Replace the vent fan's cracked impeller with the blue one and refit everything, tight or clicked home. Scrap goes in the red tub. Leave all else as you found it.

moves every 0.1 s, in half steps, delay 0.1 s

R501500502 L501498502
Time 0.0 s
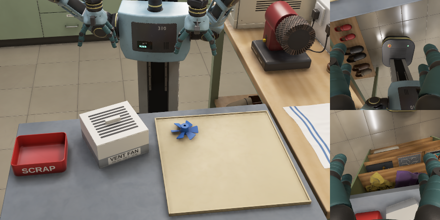C538 R436708618500600500600500494112t519434631i519566631m481566631r481434631e386677671 L527697586501600500400500507111t519566631i519434631m481434631r481566631e561669648

B503499501
B510497504
B519494508
B529491511
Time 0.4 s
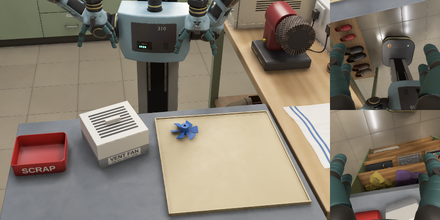C538 R435708616500600500600500494112t519434631i519566631m481566631r481434631e386677669 L527696584500600500400500506111t519566631i519434631m481434631r481566631e560669647

B538488515
B545486518
B551484520
L501500502 B555483522
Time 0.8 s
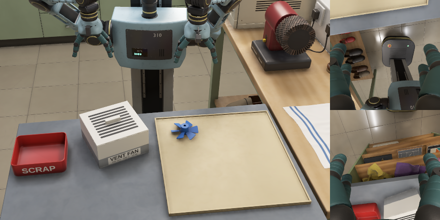C538 R433708596500600500600500499112t519434631i519566631m481566631r481434631e382677650 L526697569501600500400501501111t519566631i519434631m481434631r481566631e557669635

B558482523
B559482524
B559482523
B556483522
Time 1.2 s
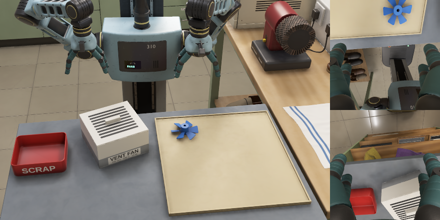C538 R432708568500600501600500506112t519434631i519566631m481566631r481434631e377677619 L526697547501600501400501494111t519566631i519434631m481434631r481566631e553669616

B552484521
B547486519
B540488516
B532490512
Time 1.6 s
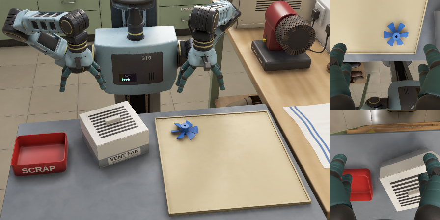C538 R432708543500600501599500512112t519434631i519566631m481566631r481434631e374677590 L528697528501600501401501488111t519566631i519434631m481434631r481566631e550669598

B523493509
B513496506
hold
hold
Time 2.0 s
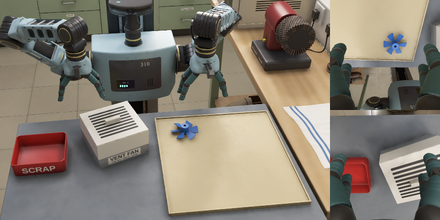C538 R433708534500600501599500514112t519434631i519566631m481566631r481434631e374677576 L529697521501600501401501486111t519566631i519434631m481434631r481566631e550669590

hold
hold
hold
hold
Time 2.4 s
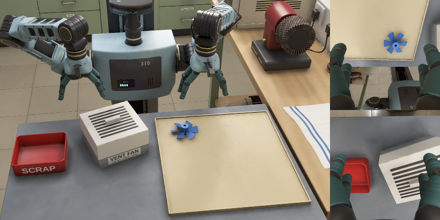C538 R433708534500600500599500514112t519434631i519566631m481566631r481434631e374677576 L529697521500600501401501486111t519566631i519434631m481434631r481566631e550669590

hold
hold
hold
hold
